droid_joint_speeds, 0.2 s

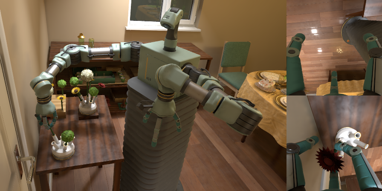R joints 87 36 -102 72 -112 90 73, 585 -261 157, -4 4 -100, -43 90 5, 30, tips 0 -50 146, 9 4 146, -9 4 146. L joints 102 62 -77 129 -118 131 -67, 354 282 378, 0 0 -100, 0 -100 0, 142, tips 0 82 147, 71 -41 147, -71 -41 147. Torso joints 442. Base. Camera 930 727 940, -62 -60 -50, -73 67 10

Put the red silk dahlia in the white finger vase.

[0.02, 0.00, 0.00, 0.01, 0.00, 0.01, 0.00, 0.78, 0.000, 0.000, 0.000, 0.048, 0.014, 0.019, -0.046, 0.014, 0.019, 0.00, 0.00, 0.00, 0.00, 0.00, 0.00, 0.00, 0.00, 0.000, 0.000, 0.000, 0.000, 0.000, 0.000, 0.000, 0.000, 0.000, 0.000, 0.000, 0.000, 0.00]
